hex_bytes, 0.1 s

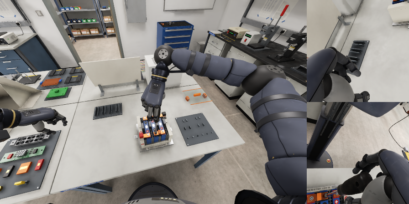R 14 371 277, 0 100 0, -37 0 -93, 44, tips 15 17 125, 24 77 126, 6 76 125, -10 40 66, -22 39 59. L -417 433 238, 0 100 0, -53 0 -85, 19, tips 15 -23 125, 16 -70 125, 6 -43 74, -10 -40 66, -21 -39 59. Base. Camera 675, 0 74 67, 100 0 0

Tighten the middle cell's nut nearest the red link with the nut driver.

8008008008008008008AC800800800800800800800800800800800800800800800800800800800800800CE6800800800800800800800800800800800800800800800800800800
